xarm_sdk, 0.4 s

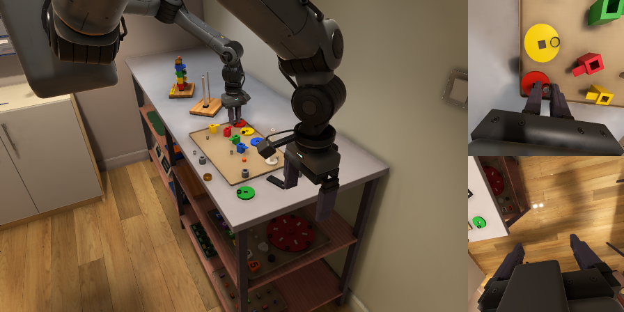R 346 -524 259, 0 0 -100, 0 -100 0, 94. L 539 214 31, 1 -1 -100, -100 2 -1, 20. Base. Camera 26 -896 686, 34 75 -57, 90 -43 -3
right.set_servo_cartesian([345.8, -523.7, 258.6, -180.0, 0.0, 0.0])
right.set_gripper_position(850)
left.set_servo_cartesian([538.6, 214.5, 30.9, -179.5, -0.3, -91.1])
left.set_gripper_position(185)
base.move(0.0, 0.0, 0.0)

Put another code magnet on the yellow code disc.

left.set_servo_cartesian([512.3, 206.1, 52.1, -179.6, -0.3, -87.7])
left.set_gripper_position(212)
base.move(0.0, 0.1, 0.0)
